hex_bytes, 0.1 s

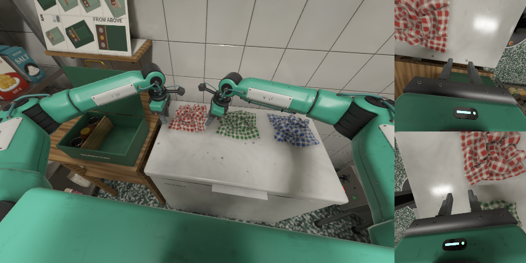R 51 507 469, -34 94 5, 14 0 99, 37. L -146 492 465, 4 100 -1, -16 -1 -99, 36. Base. Head 9 52. Camera 653, 0 79 62, 100 0 0

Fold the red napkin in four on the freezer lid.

8068498A8800800800A947D47828AB7FD7CE7FFABB800800800800800
